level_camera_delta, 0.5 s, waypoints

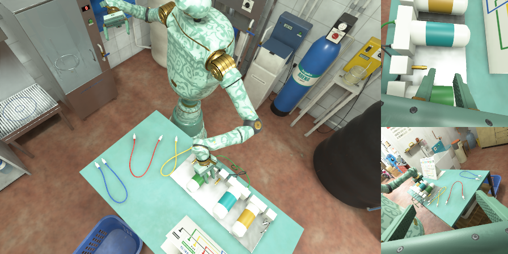R -329 751 1020, 24 31 -92, -95 29 -14, 110. L 192 1032 327, 33 85 -41, -79 1 -61, 33. Base. Camera 1186, 8 85 52, 100 -9 0

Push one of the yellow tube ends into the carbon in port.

R500500500 L433523568510434502500 B500500500
